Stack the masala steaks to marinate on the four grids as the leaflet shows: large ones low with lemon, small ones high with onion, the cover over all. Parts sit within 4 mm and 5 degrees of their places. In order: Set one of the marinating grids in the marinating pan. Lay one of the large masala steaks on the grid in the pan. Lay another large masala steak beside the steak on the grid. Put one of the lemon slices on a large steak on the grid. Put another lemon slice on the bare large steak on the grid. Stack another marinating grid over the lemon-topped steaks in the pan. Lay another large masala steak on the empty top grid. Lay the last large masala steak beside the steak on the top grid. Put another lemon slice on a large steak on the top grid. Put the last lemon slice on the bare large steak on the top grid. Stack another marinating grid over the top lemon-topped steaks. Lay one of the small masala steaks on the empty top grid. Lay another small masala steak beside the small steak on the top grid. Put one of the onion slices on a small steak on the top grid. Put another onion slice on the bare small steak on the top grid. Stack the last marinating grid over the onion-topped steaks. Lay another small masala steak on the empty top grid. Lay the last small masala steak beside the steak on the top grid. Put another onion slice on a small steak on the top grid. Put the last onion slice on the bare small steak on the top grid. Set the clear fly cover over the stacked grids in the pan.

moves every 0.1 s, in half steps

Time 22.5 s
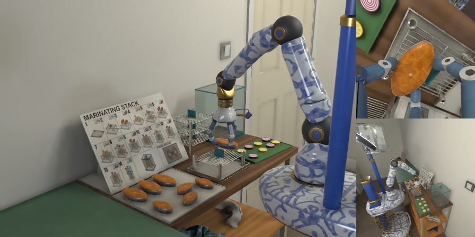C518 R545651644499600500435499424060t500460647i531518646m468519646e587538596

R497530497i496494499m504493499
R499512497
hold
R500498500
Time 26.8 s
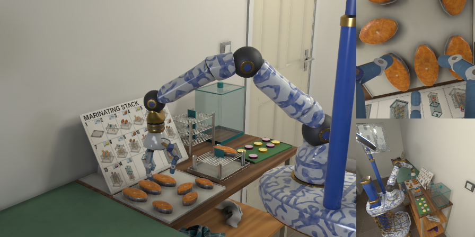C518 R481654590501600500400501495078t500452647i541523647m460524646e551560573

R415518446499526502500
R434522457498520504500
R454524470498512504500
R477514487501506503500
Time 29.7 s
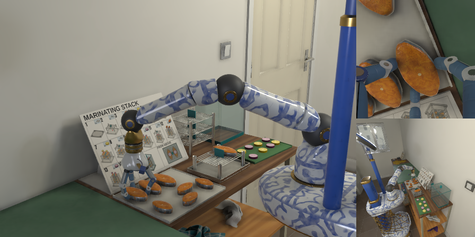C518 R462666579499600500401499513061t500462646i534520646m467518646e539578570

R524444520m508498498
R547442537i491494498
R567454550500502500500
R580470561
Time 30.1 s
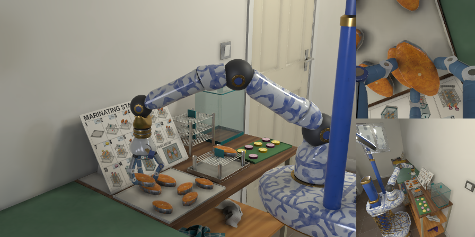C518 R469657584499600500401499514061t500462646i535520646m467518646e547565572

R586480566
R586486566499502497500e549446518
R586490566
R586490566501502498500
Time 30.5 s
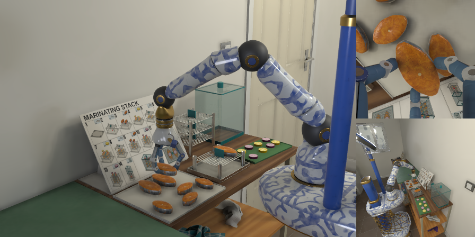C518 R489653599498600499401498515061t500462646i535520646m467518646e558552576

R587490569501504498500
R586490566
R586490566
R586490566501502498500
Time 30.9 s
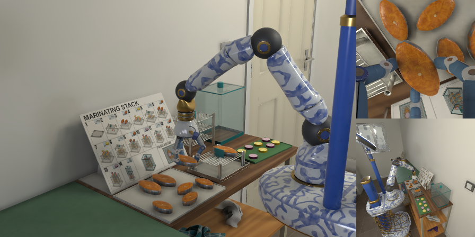C518 R506651611498600499401498517061t500462646i535520646m467518646e569544582

R586490566
R585492565500502500500
R583498564
R573506557499502497500
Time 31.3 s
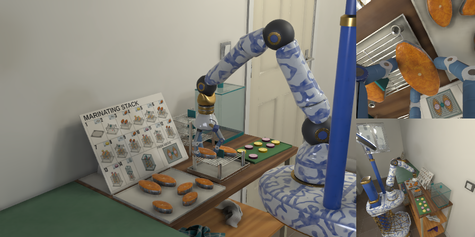C518 R526650627497600499402498518061t500462646i535520646m467518646e580539587

R549520538i491494498m508499499
R526530521501502498500
R510522507
R504508502
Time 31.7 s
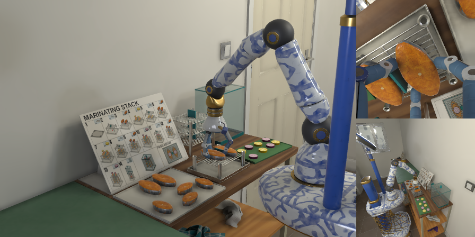C518 R534655632499600499402499519061t500462646i535519646m468519646e579539590

hold
hold
R501502498
R502504496500502500500
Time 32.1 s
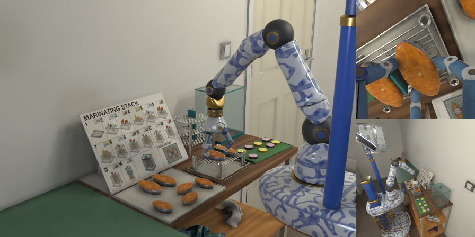C518 R534655632499600499402499519061t500462646i535519646m468519646e579539590

R502508496
R500508500e491504496
R499506502
hold
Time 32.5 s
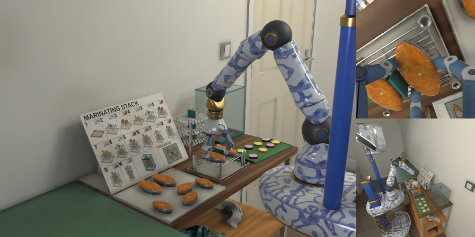C518 R534657632499600499402499520061t500462646i535519646m468519646e578540590

hold
Rt500504500i493496499m505498499
Rt500501500i498499500m502499500
Rt500499500i501500500m499500500
Rt500499500i501501500m499501500
Rt500498500i501501500m498501500
Rt500498500i501501500m498502500
Rt500495500i503502500m496503500
Rm497502500
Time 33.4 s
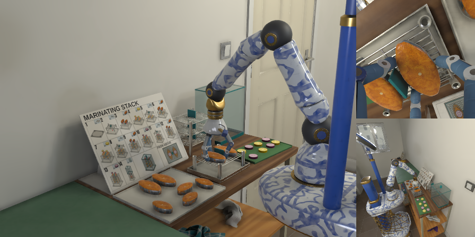C518 R534657632499600499402499520069t500458646i539522647m464521646e578540590

Rt500497500i502501500m496502500
Ri499500500
R500496500t500499500i499500500
R500480500
R500462500
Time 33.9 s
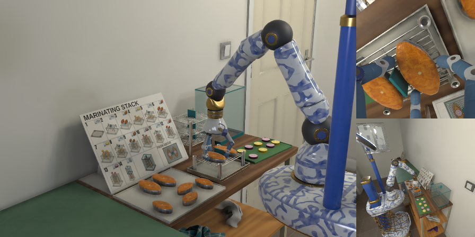C518 R534655632499600499402499520073t500456646i539522647m461522646e579540589

R500450500
R500450500
R500466500
hold
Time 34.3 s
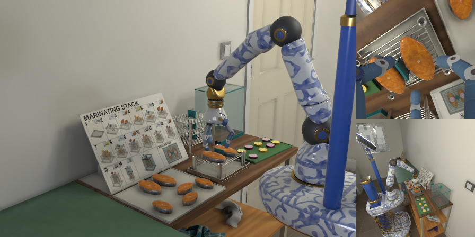C518 R534646632498600499402499520073t500455646i539522647m461522646e585537588

hold
hold
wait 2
Rt500494502i504503501m495503501
Rt500486503i515509503m485509503
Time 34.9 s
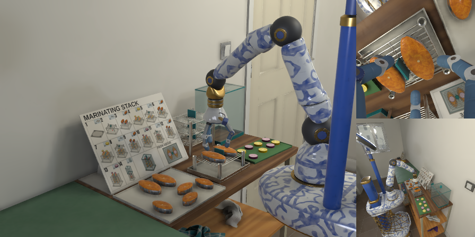C518 R534646632499600499402499520075t500454647i540523647m461522647e584537588

Rt500470502i525515502m476514502
Rt500471500i527516499m475515500
Rt500476497i519511497m481511497
Rt500489497
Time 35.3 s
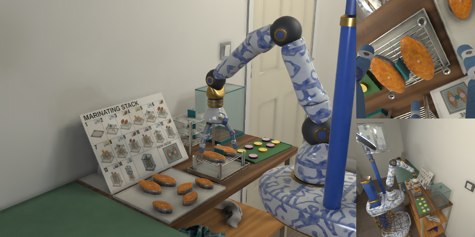C518 R534646632499600499402499520142t500420648i569540648m432539648e584537588

Rm495503498
hold
hold
R515492520t500510500i496498500m505497500
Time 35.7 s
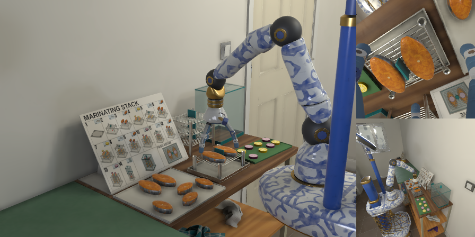C518 R534646632499600499402499520142t500418646i571541647m429541646e584537588

R529486542t500513500i491495500m510494500
R546492563t500512500i491494500m510494500
R554504573t500508500i491495500m510494500
R560512580t500506500i491495499m510494500
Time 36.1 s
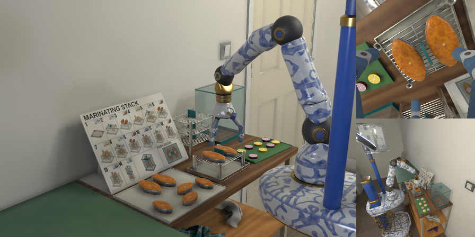C518 R544645645499600499402499520120t500433647i560534647m442534647e586537592

R561514583t500505500i491495499m510494500
R561516583t500505500i491495500m510494500
R557520581501500498500t500506500i490494500m510494500
R556530579t500507500i489494500m510494500e477524545
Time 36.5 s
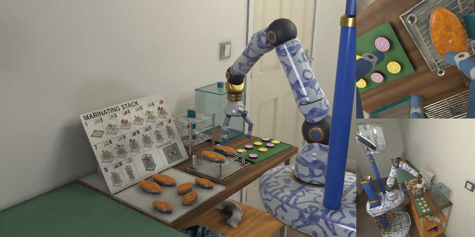C518 R557649663499600499402499520097t500440647i548528647m454526647e584540601

R553542572t500508500i490494500m510494499
R543560559503498499500t500508500i490494497m510494495
R531572543t500508500i490494493m511494491
R520572524t500508500i490494490m511494487
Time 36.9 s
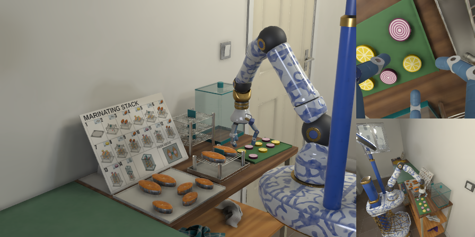C518 R566662674500600499402500519070t500449647i535520642m467519641e579547612

R507558508t500509499i490494489m506497493
R502534501t500511493i496498494m503498494
Rt500512489i496498495m502499497
Rt500512487i498499498m502499498
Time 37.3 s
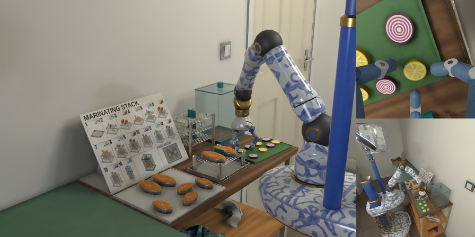C518 R566669675500600500402500519051t500463639i528516633m473516633e577550617

Rt500508496i497498497m503499498
Rt500502503i494496497m506497498
Rt500498502i500499500m501500500
Rt500501496
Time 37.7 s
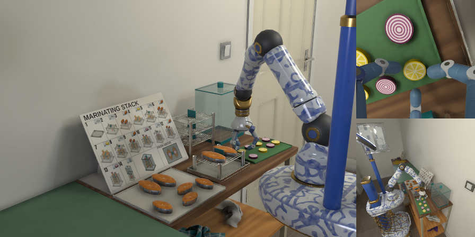C518 R566668675500600500402500519043t500467638i524514631m476514632e577550617

Rt500502496i499500500m500499500
R501502498t500501497i501501501m498501501
R503510497t500501499
R504520495t500501499i502501501
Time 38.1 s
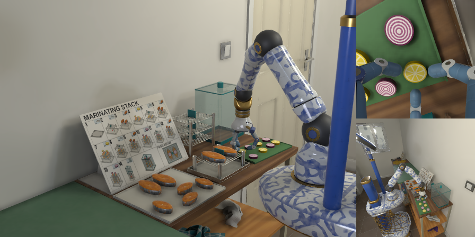C518 R567669675500600500402500519044t500469634i525514632m474515632e577550617

R503524497t500501499
R501520498
hold
R500502500500502500500
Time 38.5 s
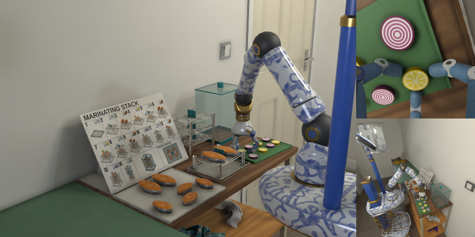C518 R567673674500600500402500519045t500470633i526515633m474515633e576552619

hold
hold
Rt500504500i497499500m502498500
Rt500506500i495498500m504497500
Rt500506500
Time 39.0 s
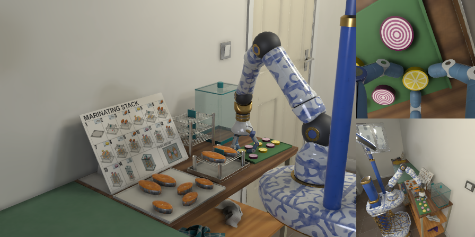C518 R567673674500600500402500520042t500471633i525515633m474515633e576552619

Rt500504500i496497500m504498500
Rt500503500i496497500m505498500
Rt500499499i498499499m502499499
Rt500501498i496498497m504498497
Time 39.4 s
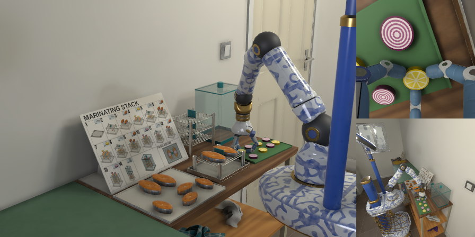C518 R567673674500600500402500520034t500476633i522513633m478513633e576552619

hold
hold
Rm503499499
R500498500
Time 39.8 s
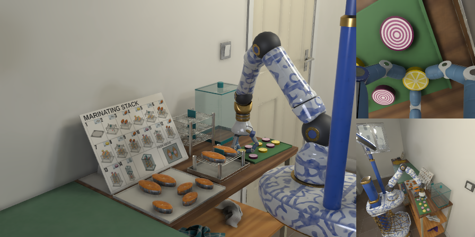C518 R567673674500600500402500520034t500475632i521512632m478512632e576552619

R500484500
R499466497m503498499
R493444490
R485430480
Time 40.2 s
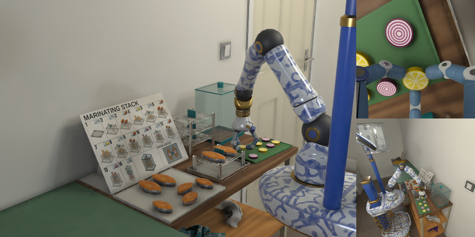C518 R566666673500600500402500520034t500475632i521512632m478512632e578548615

R469430462
R454440442
R445456429501500498500
R441470422e502480444
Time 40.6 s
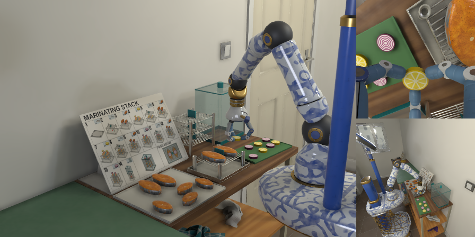C518 R558654662500600501402500520034t500475632i521512632m478512632e582541602

R439478422
R438482419
R437484416
R438486419
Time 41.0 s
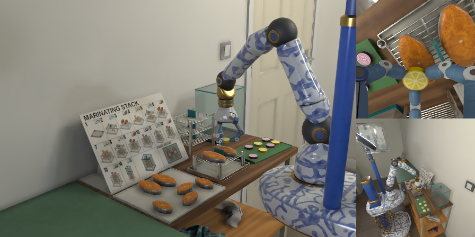C518 R544650645500600501402500520034t500475632i521512632m478512632e583538592

R441494422
R446504431
R463520452
R482532476
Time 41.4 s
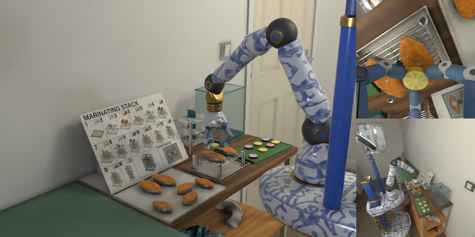C518 R533651631500600501402500520034t500475632i521512632m478512632e581539587

R496526494
Ri498498499
hold
hold
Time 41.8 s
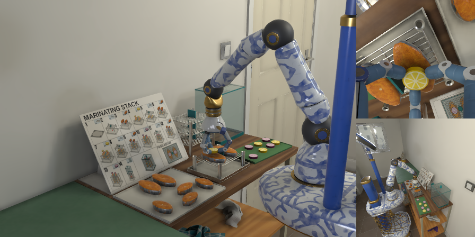C518 R532654630500600500402500520034t500475632i521512632m478512632e579539588

R500506500
R501514498
R501516498
R500512500
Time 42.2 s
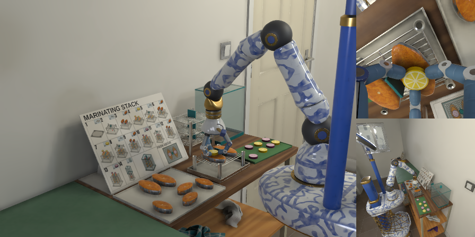C518 R532656630500600500402500520034t500475632i521512632m478512632e577540588

hold
hold
hold
Rt500501500i499499500m501499499
Rt500501500i499500500m501500500
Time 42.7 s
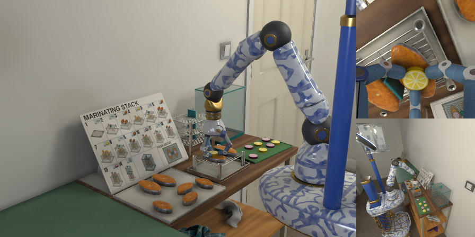C518 R532657630500600500402500520034t500475632i522512632m478512632e577540589

Rt500499500i501500500m499501500
Rt500498500i502501500m498501500
Rt500497500m498501500
Rt500497500i503502500m497501500
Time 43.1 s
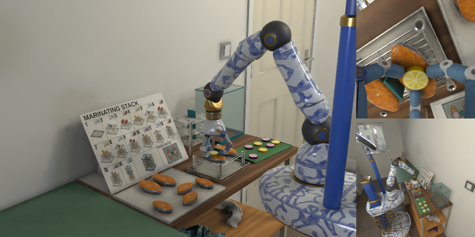C518 R532657630500600500402500520038t500473632i523513632m476513632e577540589

Rt500497500m497502500
Ri502502500
hold
Ri501501500
R502488501
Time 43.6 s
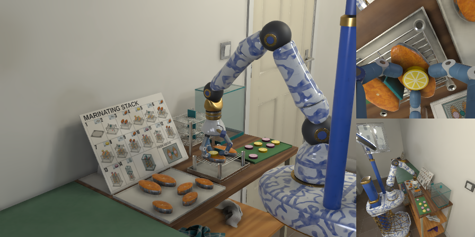C518 R532657630500600500402500520044t500470632i526515632m473515632e577540589

R505466504
R520456518500492500500
R546466543500480500500
R566484563500470500500
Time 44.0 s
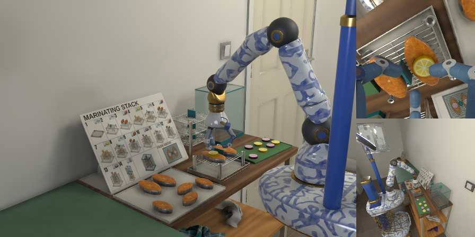C518 R537650634500600500401500513044t500470632i526515632m473515632e583538589

R576500570498466499500
R576510570498464499500e510502527
R577514573500464500500
R576516570501464498500
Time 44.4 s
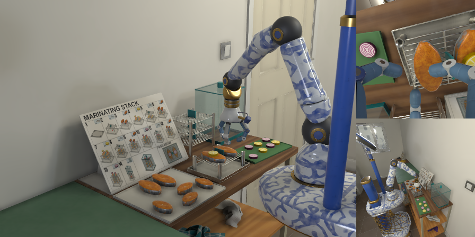C518 R553651649499600499401499487044t500470632i526515632m473515632e587538595

R579516572501464498500
R577516573500464500500
R575514572502464501500
R577514573503464499500
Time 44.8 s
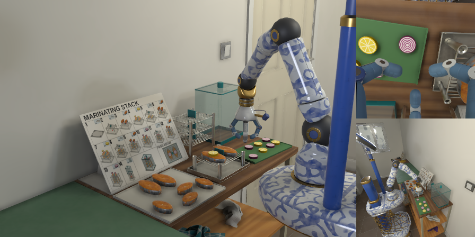C518 R570655664499600499408499461044t500470632i526515632m473515632e589540605

R576514570501464498500
R577516573500464500500
R575516572502464501500
R576516570502464501500e517524554
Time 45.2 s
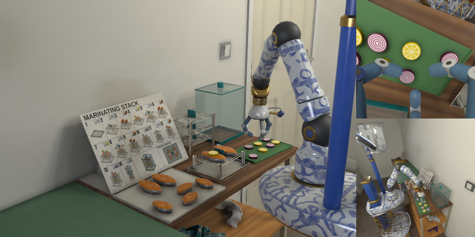C518 R587658680500600499421499438044t500470632i526515632m473515632e592544617

R576516570502464501500
R573518571502466501500
R574520569503466499500
R560528556501472498500
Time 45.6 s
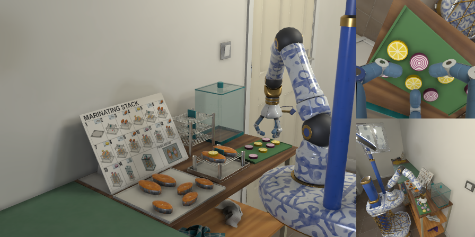C518 R601661693499600499437499422044t500470632i526515632m473515632e598550630

R541536536500480500500
R520532518502488501500
R508516506
hold
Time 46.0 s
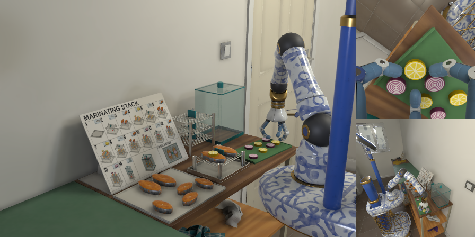C518 R609668699500600500448499414044t500470632i526515632m473515632e601555636

hold
hold
R500512500
R502526501
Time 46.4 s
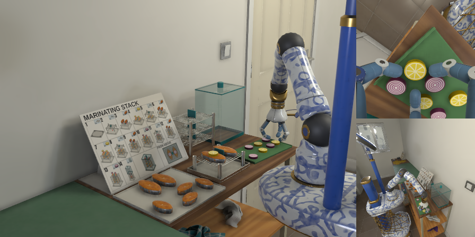C518 R609668699500600500448500414044t500470632i526515632m473515632e601555636

R502530501501500498500
R500524500
R500512500
Rt500499501
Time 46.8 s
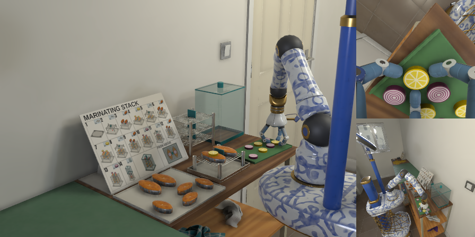C518 R609673700501600501448501414044t500471631i526515632m473515632e601557638

R501504498
hold
Rt500502502i498499500m502499500
R501502498t500505501i496498500m504498500
R499500497i496498500m504498500
Rt500504501i496498500m504498500
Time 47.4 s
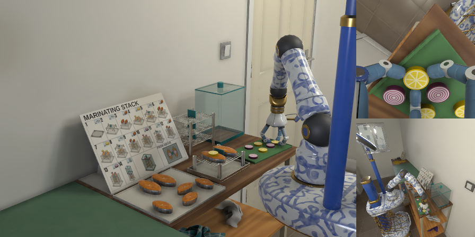C518 R609673700501600501448501414036t500475632i523513633m477513632e601557638

R500500500t500503501i496498500m504498500
Rt500498501i499500500m501500500
Rt500500499i497498498m503498498
Ri496498497m504498497
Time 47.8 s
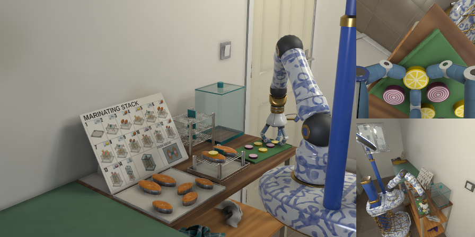C518 R609673700501600500448501414035t500475632i522513633m477513633e601557638

R500498500t500502499i495497498m505497498
R500486500
R497472497m504498499
R484454486e489474471
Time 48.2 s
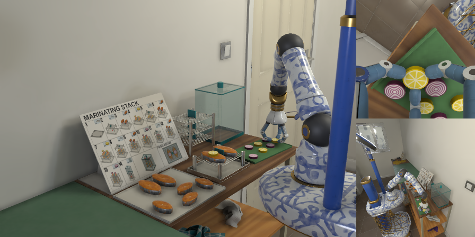C518 R609669699500600500448501415033t500475632i521512632m478512632e601556637

R467444472e482464457
R446450454e478460446
R433464441500502500500
R424476435
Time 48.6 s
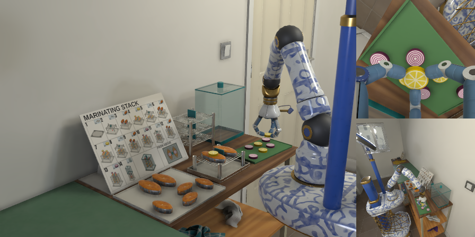C518 R596660689500600501447501415033t500475632i521512632m478512632e597548626

R423482434
R423484434
R422486431498502499500
R422486431
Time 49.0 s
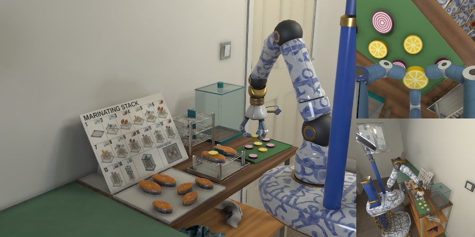C518 R580657674501600501447501415033t500475632i521512632m478512632e593542614

R422486431
R423486432
R423486432497502501500
R421486433
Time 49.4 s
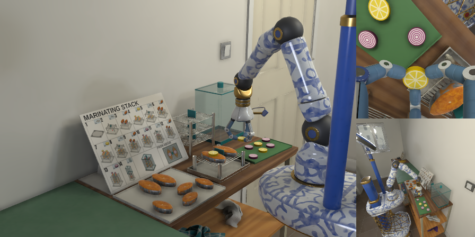C518 R563653660500600501446501416033t500475632i521512632m478512632e590539605

R423488434
R426490435500502500500
R433492441e483498470
R451506458
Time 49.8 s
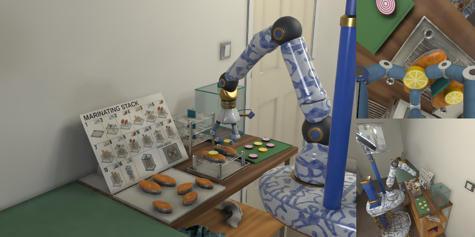C518 R547652647501600501445501417033t500475632i521512632m478512632e587538598

R474518475
R489516491
hold
hold
hold
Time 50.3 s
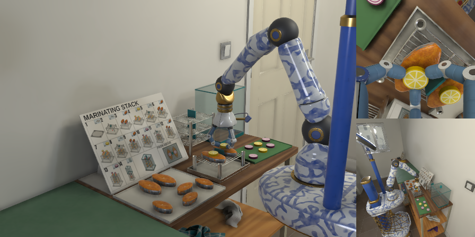C518 R545654645501600500445501417033t500475632i521512632m478512632e585539598

R503506499
R503510499
R503512499i497497498m503497498
R500510500
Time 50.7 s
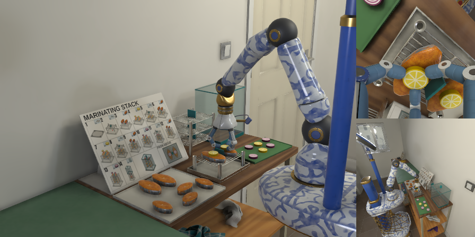C518 R545657645501600500445501417033t500475632i521511632m478511632e584539599

R500506500
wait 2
Rt500501499i498499499m502499499
Rt500499500i499500500m501500500
Ri501500500m499501500
Rt500498500i502501500m498501500
Rt500498500i502501500m498501500
Rt500497500i503502500m497501500
